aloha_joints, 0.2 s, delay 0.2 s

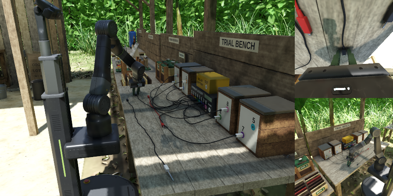R joints -54 27 98 28 41 -66, 327 382 20, -8 42 -90, -98 -18 0, 23. Torso joints 325. Base. Camera 151 -1291 512, 15 94 -30, 99 -17 -3
[-0.934, 0.464, 1.706, 0.492, 0.721, -1.155, 0.21, 0.325, 0.000, 0.000, 0.000]

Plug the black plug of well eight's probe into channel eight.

[-0.935, 0.465, 1.707, 0.492, 0.719, -1.155, 0.00, 0.325, 0.000, 0.000, 0.000]
